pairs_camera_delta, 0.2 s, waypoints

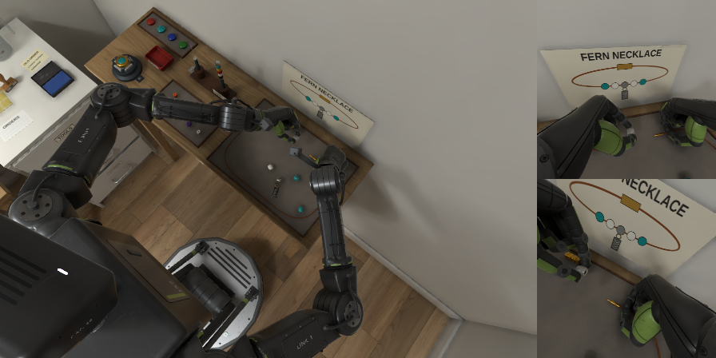R 158 -51 955, -16 16 97, 62 -75 23, 0, tips 18 38 105, 20 50 107, 6 43 72, -10 40 64, -21 39 57. L 79 -129 926, 52 54 66, -58 79 -20, 4, tips 16 -32 124, 16 -58 125, 6 -44 67, -10 -42 60, -21 -41 54. Base. Camera 1795, -1 -30 -95

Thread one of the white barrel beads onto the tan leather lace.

R: position x=+1 y=+2 z=+2 rotation rx=-0.2 ry=+0.0 rz=+0.1 thumb thumb_x=+0 thumb_y=+6 thumb_z=-2 index index_x=+0 index_y=-5 index_z=-3 middle middle_x=+0 middle_y=+0 middle_z=-3 ring ring_x=+0 ring_y=+0 ring_z=-3 little little_x=+1 little_y=+1 little_z=-2 | L: position x=+2 y=+0 z=+0 rotation rx=+0.5 ry=+0.0 rz=+0.0 grip=-4 thumb thumb_x=+1 thumb_y=-6 thumb_z=-1 index index_x=+1 index_y=+5 index_z=-2 middle middle_x=+0 middle_y=+0 middle_z=-1 ring ring_x=+0 ring_y=+0 ring_z=+0 little little_x=+0 little_y=+0 little_z=+0 | base forward=+0 left=+0 turn_left=+0.0
